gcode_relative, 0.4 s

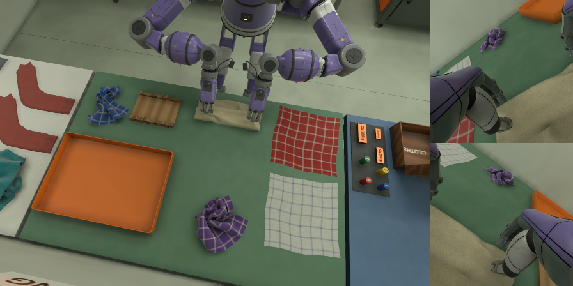R 460 -82 70, 0 3 -100, 100 0 0, 29, tips 15 25 125, 21 69 125, 4 69 125, -13 69 122. L 461 90 69, 0 -3 -100, -100 0 0, 29, tips 15 -25 125, 21 -69 125, 4 -69 126, -13 -70 122. Base. Camera 992 16 971, -37 -5 -93, -18 98 2

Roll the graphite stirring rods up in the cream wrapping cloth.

T1 G91 G1 X3.7 Y1.0 Z-4.8 A-0.2 B0.2 C0.0 S80.5
T1 M100 (thumb) -0.1 -21.6 0.2
T1 M100 (index) 0.0 21.4 0.2
T1 M100 (middle) -0.1 21.4 0.1
T1 M100 (ring) 0.2 21.0 0.1
T2 G91 G1 X3.7 Y-1.3 Z-4.7 A0.0 B0.0 C0.0 S81.3
T2 M100 (thumb) -0.1 22.0 0.2
T2 M100 (index) 0.0 -21.4 0.2
T2 M100 (middle) 0.0 -22.0 0.1
T2 M100 (ring) 0.0 -21.1 0.2
